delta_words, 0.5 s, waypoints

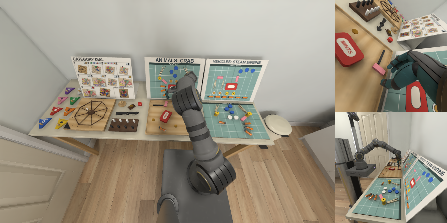R 27 616 529, 1 100 -1, -97 1 24, 30, tips 13 18 104, 18 61 105, 3 61 105. Base. Camera 699, 0 83 56, 100 0 0

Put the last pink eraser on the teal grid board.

R left 39 down 14 away 10 ccw 3 close 1t500499500i500499500m500500500
